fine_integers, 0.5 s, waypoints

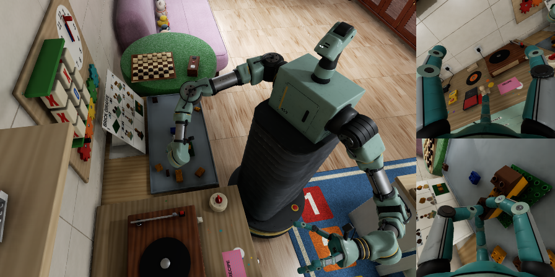R 490 -347 86, -28 -70 -66, 24 62 -75, 20, tips 0 -13 139, 20 -3 142, -20 -3 143. L 447 380 348, 84 -53 -7, -53 -85 3, 142, tips 0 82 147, 71 -41 147, -71 -41 147. Base. Camera 802 336 1138, -36 -47 -80, -82 57 3
49018,-34740,8614,-5090,-26815,12074,1998,0,-1268,13875,2046,-277,14244,-2046,-278,14260,44681,38049,34813,19732,-5391,18266,14210,0,8201,14657,7109,-4104,14653,-7108,-4104,14653,0,0,0

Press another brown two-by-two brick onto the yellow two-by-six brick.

48965,-35008,8724,-5054,-26851,11818,308,0,124,13286,-1273,-758,12226,1260,-679,12240,45024,37857,34725,19770,-5409,18236,14210,0,8202,14656,7111,-4105,14652,-7110,-4105,14652,29,4,9
